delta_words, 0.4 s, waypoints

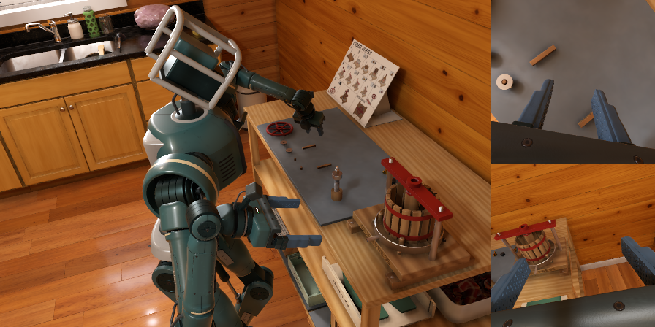R 57 608 683, 92 31 24, 25 0 -97, 110. L 184 903 1540, 27 88 40, 83 0 -56, 46. Base. Camera 1047, -6 55 83, 99 10 0

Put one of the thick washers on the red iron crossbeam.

R right 0 L left 113 down 50 away 108 tipaway 1 ccw 13 tipright 1
